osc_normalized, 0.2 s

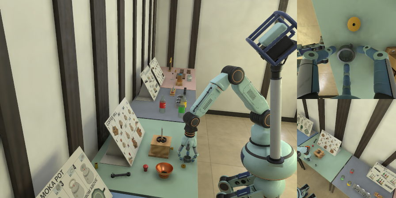R 356 310 25, 0 0 -100, 93 -37 0, 61, tips 0 -38 147, 33 19 147, -33 19 147. Base. Camera 151 1515 855, 34 -87 -36, -93 -37 3

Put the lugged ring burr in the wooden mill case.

[0.000, 0.000, 0.000, 0.000, 0.000, 0.000, 0.31, 0.000, 0.039, -0.001, -0.038, -0.024, 0.000, 0.033, -0.021, 0.000, 0.000, 0.000, 0.000]
